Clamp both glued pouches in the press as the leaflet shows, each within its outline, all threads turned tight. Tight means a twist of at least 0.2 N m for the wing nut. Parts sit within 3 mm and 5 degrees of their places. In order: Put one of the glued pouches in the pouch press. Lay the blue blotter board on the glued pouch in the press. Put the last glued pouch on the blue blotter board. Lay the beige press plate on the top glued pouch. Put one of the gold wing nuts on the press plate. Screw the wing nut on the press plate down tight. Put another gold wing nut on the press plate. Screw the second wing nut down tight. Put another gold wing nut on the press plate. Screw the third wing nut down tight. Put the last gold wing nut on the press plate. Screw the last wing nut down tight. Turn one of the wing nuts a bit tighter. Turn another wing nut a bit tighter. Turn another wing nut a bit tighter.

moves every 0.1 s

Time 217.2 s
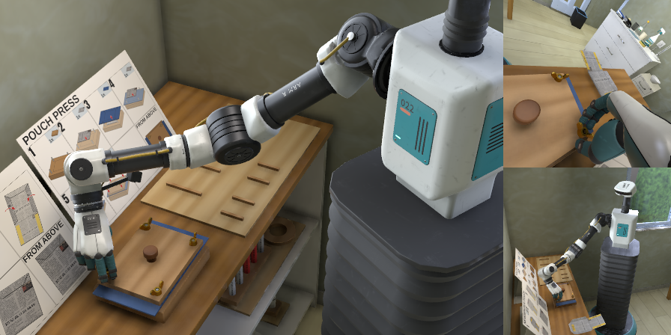C539 R419785517499600500523500403029t514523625i524567625m506567625r490542558l478541553e488720545

Ri500510500m500511500r500498506l501498505
Rm500503500r500499504l500500503
Rr500500504l500500503
Rr500500502l500500503
Rr500500502l500500502
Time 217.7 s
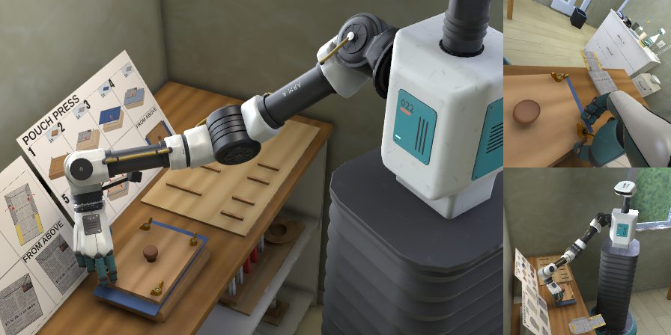C539 R419785517499600500523500403038t515520624i524573625m506573625r490541563l478540557e488720545

Rr500500502
Rr500500502l501500501
R503497499r500499501
R511494494
R520492489l500499501
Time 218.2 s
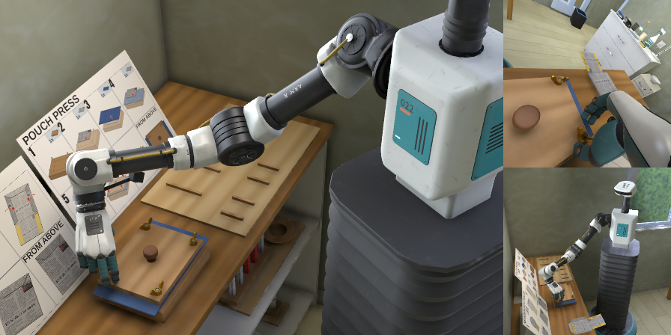C539 R421784515499600500523500403038t515520624i524573625m506573625r490540566l479540559e490722547

R517494490
R508496492
R502498490
R502499487
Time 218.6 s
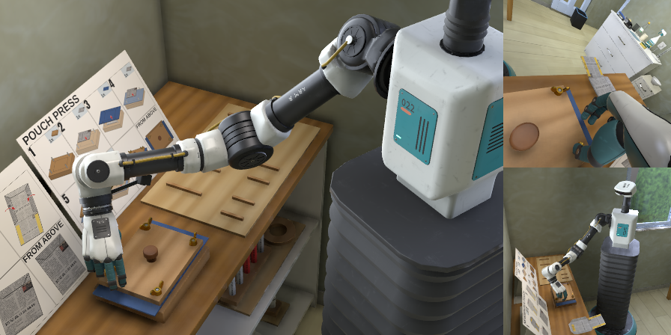C539 R424783511499600500523500403040t516518625i524573625m506573625r490540566l478539560e493726548

R500498486
R496498486
R493498489500500500500t499504499
R492498491t498505499
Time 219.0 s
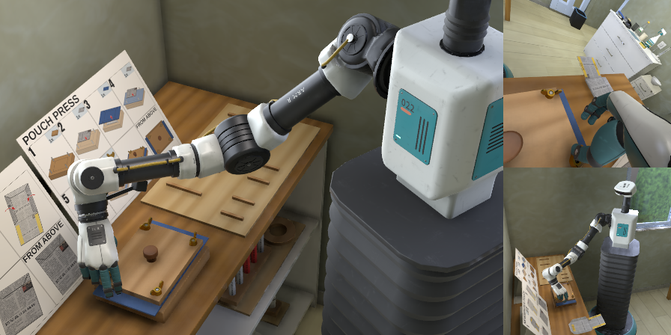C539 R423783507500600500523500403041t518517625i524573625m506573625r490540566l478539560e492725543

R494498494t496506499
hold
Rt495503500
Rt495502500
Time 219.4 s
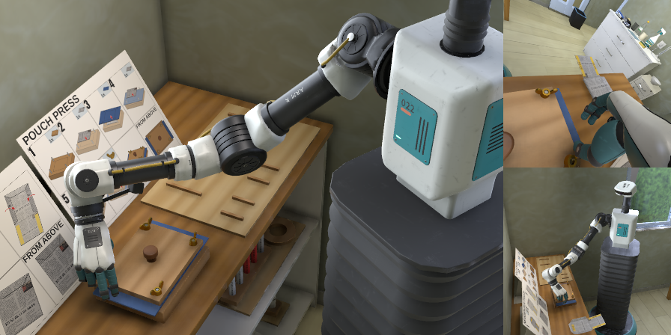C539 R421783506500600500523500403036t516523624i524573625m506573625r490540566l478539560e490723541

hold
Rt496500500
Rt496499500
Rt497498500
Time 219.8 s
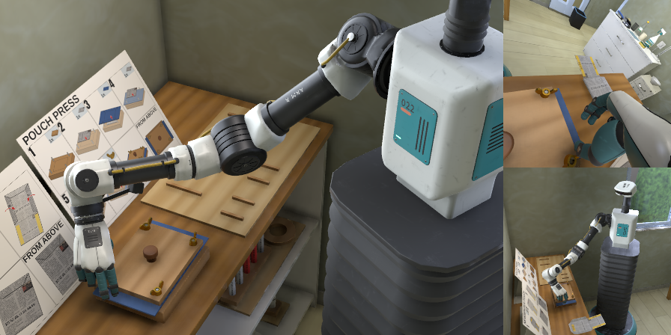C539 R421783506500600500523500403035t515523624i524573625m506573625r490540566l478539560e490723541

Rt497498500
Rt497497500
hold
hold
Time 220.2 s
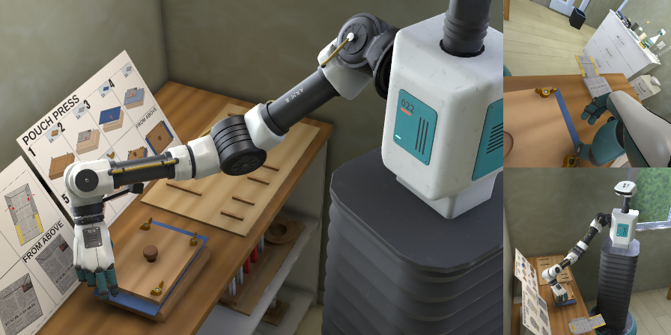C539 R421783506499600500523500403036t514522624i524573625m506573625r490540566l478539560e490723541

Rt498497500
R500498500t498496500
R496498500
R492498501
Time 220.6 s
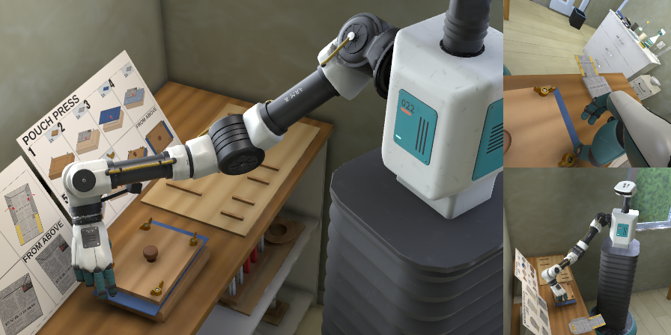C539 R420783506500600500523500403038t515521624i524573625m506573625r490540566l478539560e489722540

R490498504t498497500
R491499507
R494499511
R498499514t498496500
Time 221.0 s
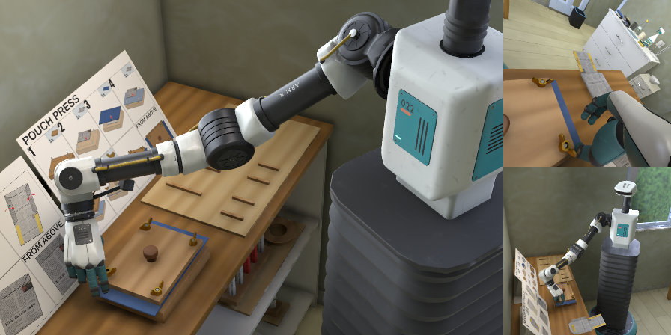C539 R416783509499600500523500403037t513521624i524573625m506573625r490540566l478539560e484716537

R503498515
R508498514t501496500
R511498511
R514498507t502497501
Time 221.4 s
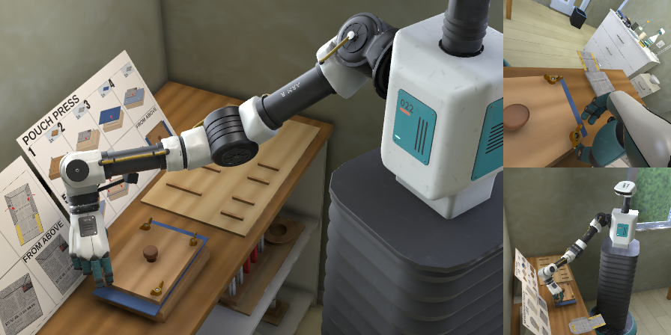C539 R418783514499600500523500403040t512519624i524573625m506573625r490540566l478539560e487719543

R515499502t503498501
R515499498t504499501
R513498494
R511498491t505502500
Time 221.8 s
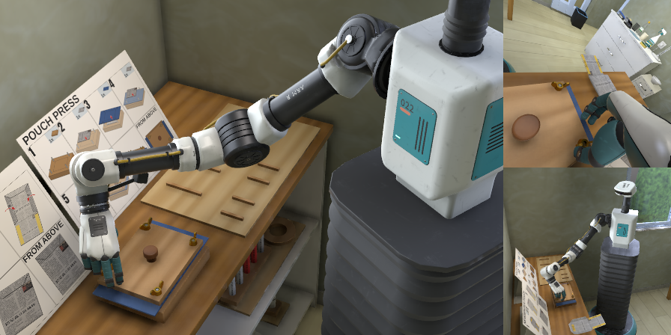C539 R423783513499600500523501403043t513516625i524573625m506573625r490540566l478539560e492724548

R508498488t505503500
R505499487t505505499
R500498486t504506499
R496498487t502507499
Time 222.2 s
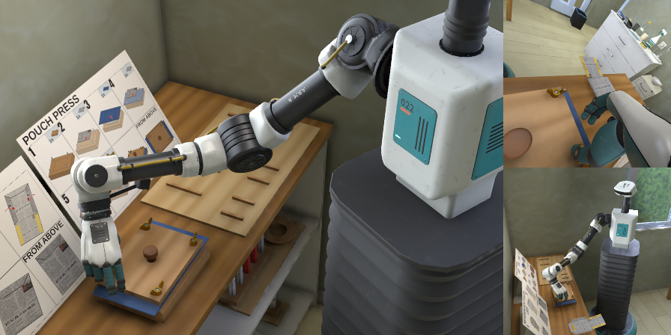C539 R424783509500600500523501403042t518516625i524573625m506573625r490540566l478539560e493726546

R493498489t500507499
R491497491t499508499
R489497494t497507499
R488497498t496506500
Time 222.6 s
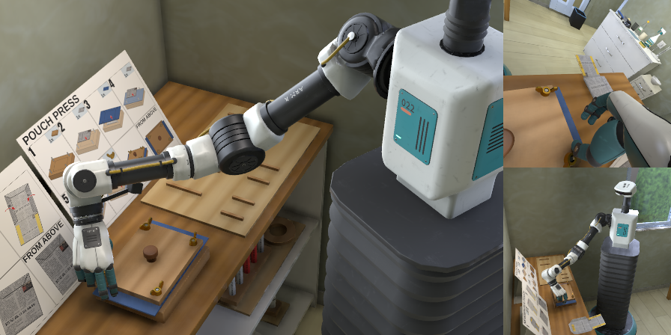C539 R420783506500600500523500403035t520523624i524573625m506573625r490540566l478539560e489722540

R488497503t494503500
R489498507t494500500
R492498511t494498500
R497498514t495496501
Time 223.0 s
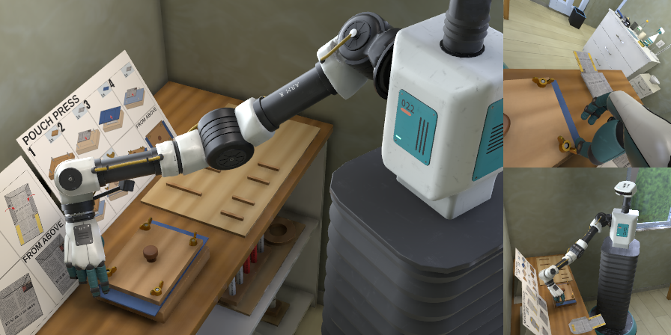C539 R416783509500600500523500403031t515527623i524573625m506573625r490540566l478539560e484716537

R503498515t496494501
R508498515t498492501
R511498511t500492501
R513498507t502493501
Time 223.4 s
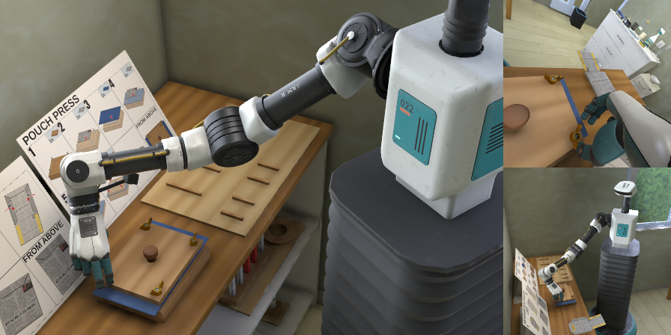C539 R418783514499600500523500403037t511521624i524573625m506573625r490540566l478539560e487719543

R515498502t503494500
R515498498t504496500
R514499494t505498500
R511498491t506500500
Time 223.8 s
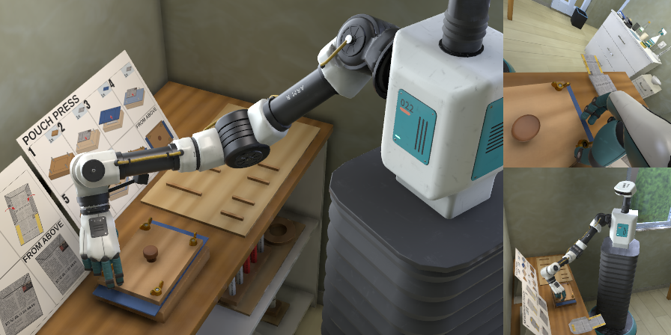C539 R423783513499600500523501403043t512515624i524573625m506573625r490540566l478539560e492724548

R507498488t506502500
R504498487t505504500
R500498486t504506500
R496498487t503507500
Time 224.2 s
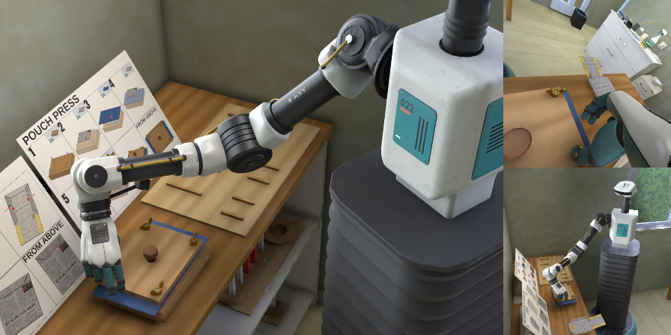C539 R424784509500600501523501403044t517514625i524573625m506573625r490540566l478539560e493726545

R492498489t501509500
R490498491t499509500
R489498495t497509499
R488497499t495507499
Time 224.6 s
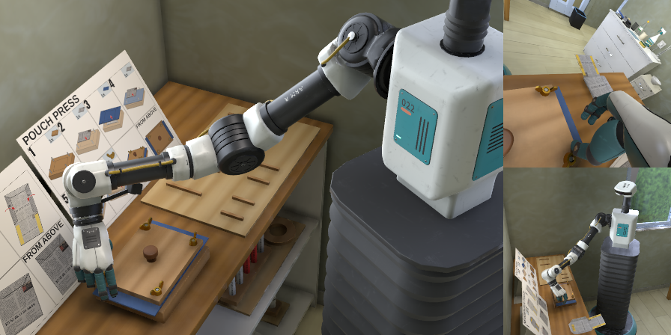C539 R420784506500600500523500403035t521523624i524573625m506573625r490540566l478539560e489722540

R488497503t494504499
R489497507t493500500
R494498512t494498500
R499498515t495495500
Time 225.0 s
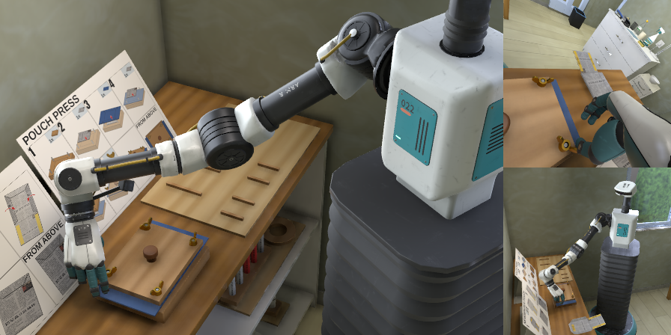C539 R416784509500600500523500403031t514528623i524573625m506573625r490540566l478539560e484716537

R504499516t497493500
R508498514t498492501
R512498510t500492501
R514498506t502493501
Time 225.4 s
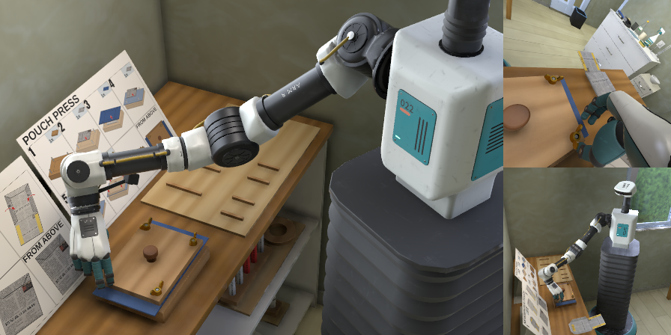C539 R418784514499600500523500403037t510522624i524573625m506573625r490540566l478539560e487719543

R514499502t503494501
R515499498t505496501
R514499494t506498501
R511498491
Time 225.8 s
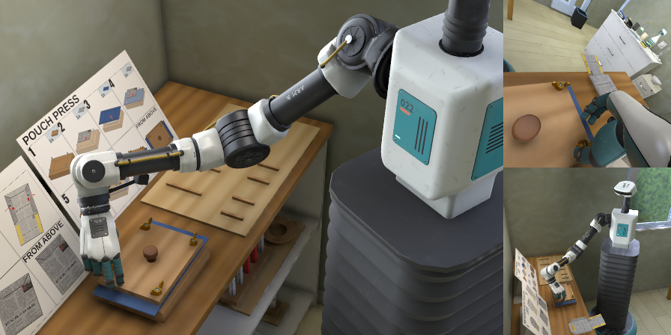C539 R423784513499600500523501403043t513515625i524573625m506573625r490540566l478539560e492724548

R507498487t506502500
R504498486t505504500
R499498486t504506499
R495498488t502508499
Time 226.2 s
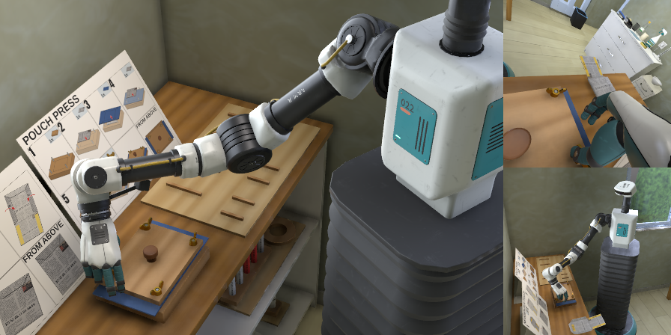C539 R424784509500600501523501403044t518514625i524573625m506573625r490540566l478539560e493725545

R492498490t501509499
R491498492t499510499
R489497495t496509499
R488497498t494507499
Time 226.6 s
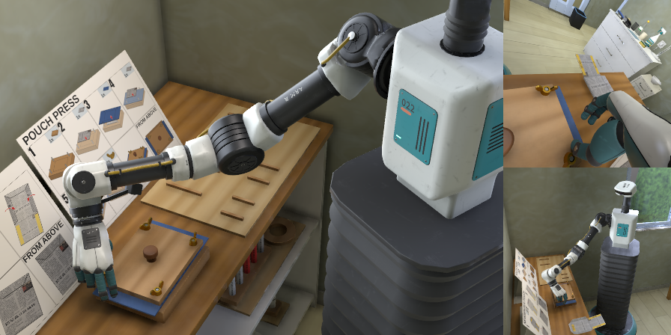C539 R420784506500600500523500403035t521524624i524573625m506573625r490540566l478539560e489722539

R488497503t493504500
R490497508t493500500
R494498513t494497500
R499498515t495495500
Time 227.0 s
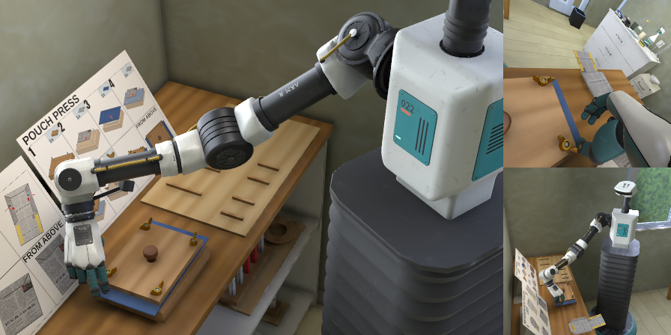C539 R416784509500600500523500403031t513528623i524573625m506573625r490540566l478539560e484716537

R504498515t497493501
R509498514t500492501
R512499510t502492501
R514499505t503492501
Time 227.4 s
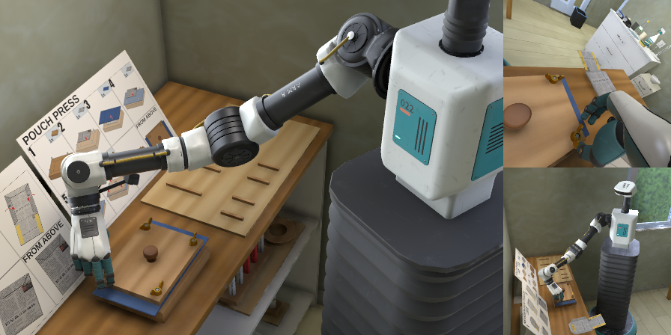C539 R418784514499600500523500403037t511522624i524573625m506573625r490540566l478539560e487719543

R515498501t504494501
R514498498t505496501
R510498498t506498501
hold
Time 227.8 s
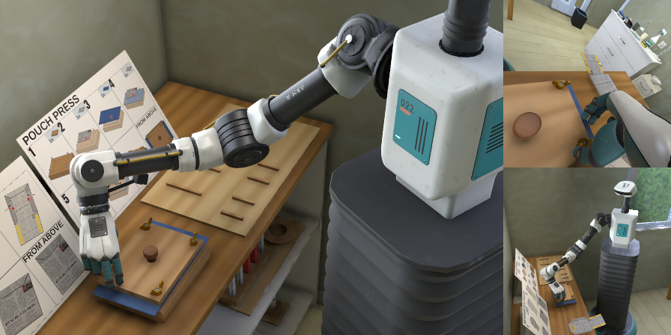C539 R423784514499600500523501403043t514515625i524573625m506573625r490540566l478539560e492724548

R502498499t505502500
Rt504504500
R500498500t501503499i500494500m500493500
R496498505500502500500t500507499i499499500m500498500
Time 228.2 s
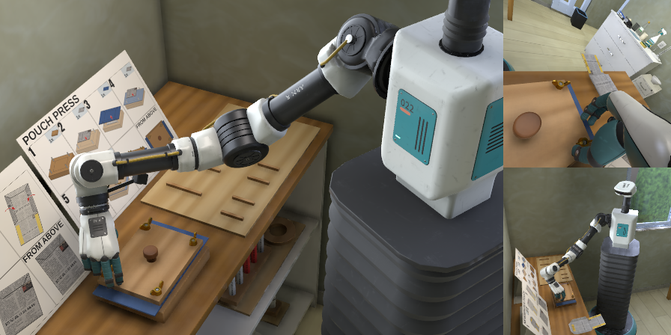C539 R422784514500600500523500403039t516517625i524570625m506570625r490540566l478539560e491724547

R492498510500503500500t500518497i499494499m500494498r500501498l501500498
R494498508t502531492i498488497m500489496r500500497l501500497
Rt503534487i498483495m499484493r500500497
Rt499491502i501500501m500499502r500500502l500500501
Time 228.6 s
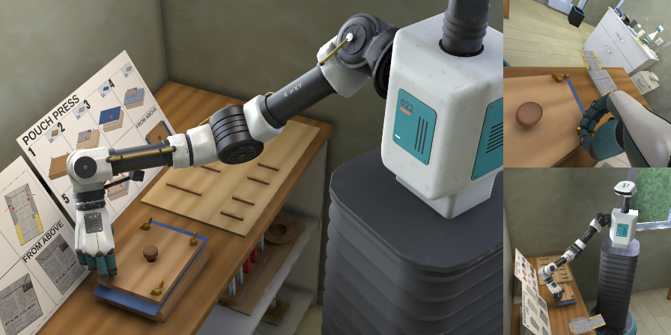C539 R419784517500600500520500402000t516546618i522557622m505558621r490540563l479539557e489721547

Rt499489504m500504503
Rt500499502i500500501m500499501r500501500l500501500
R502498500500503500500t502522493i499490497m500490496r500500497l501500497
R501498500500514500500t502522492i499489497m500489496r500500497l501500497
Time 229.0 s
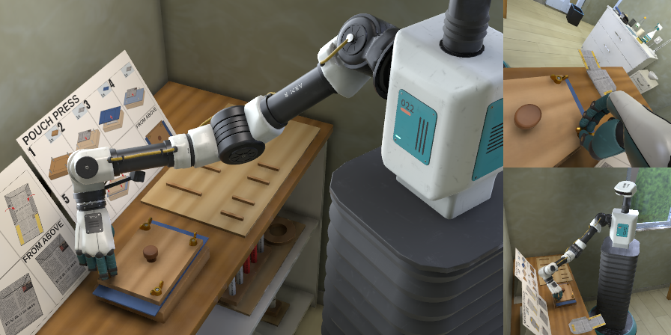C539 R420784517500600500519500402003t515540621i523558623m506558622r490541564l479539557e490722548

R501498499500527500500t500489503i501505502m501506503r500500502l500500502
R502499498500538501500t499485505m500506503r500500502l500500502
R502499500500545501500t500482505m500508503r500500502
R502500499500547500500t501489503m500502501r500500501l500500501
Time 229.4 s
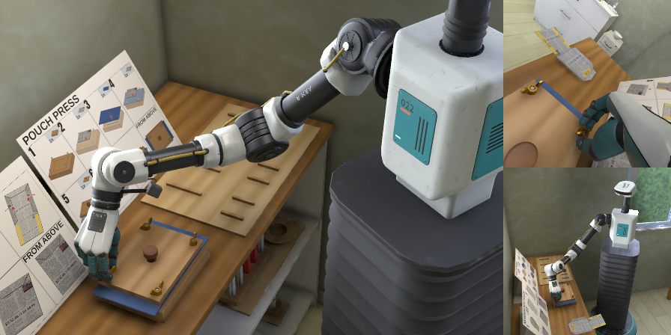C539 R420784517500600501462501407020t515529625i524563625m506565626r490540565l479539558e502730559

R500498498500547500500t500499500
R500498498500547501500t500502500m500498499
R499499498500546501500t500503499
R499499499500547501500m499497498
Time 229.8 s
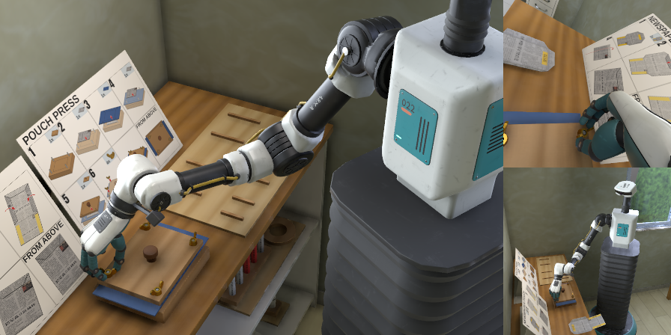C539 R419784516500600500413500451020t515529625i524563625m507565626r490540566l479539559e514738558

R499499499500548500500
R499499500501550500500
R498498500501551500500t500502500m500497499
R499498500501549500500t501502500
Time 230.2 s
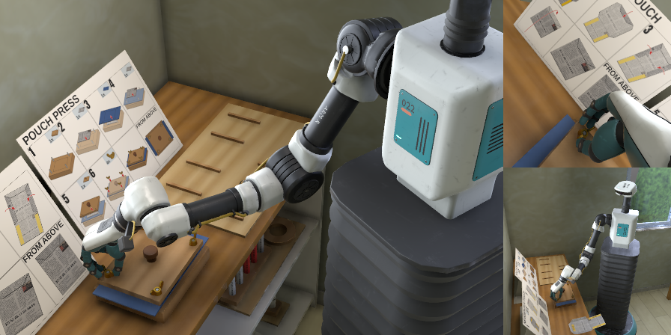C539 R419784516500600499402500521021t513528625i524563625m507565625r490540566l479539559e518743542

R499498501502546500500t501503500m500496499
R500498501502542500500m499496499
R500498501501540501500t503504499
R501498502501536501500t504505499m499495499
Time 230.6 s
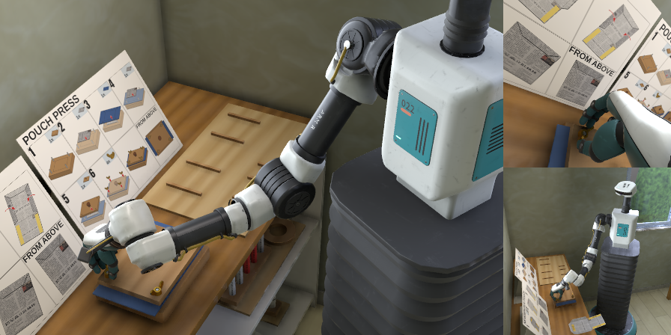C539 R418784516499600500431500572022t511528625i524563625m507565626r490540566l479539559e513739527

R501498502501532500500t505506499
R501498501500528500500t506506499
R502498501500524500500t507507499m498494498
R502498501500520500500t509507498
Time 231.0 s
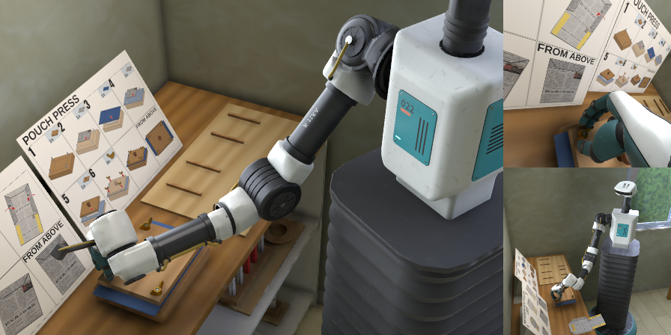C539 R417784516499600500463499593022t510527625i524563625m507565626r490540566l479539559e505733520

R502498501500516499500t510508498m498493497
R503498500500510499500t510509498m498493497
R503498500500505500500t511510499
Rt512510498
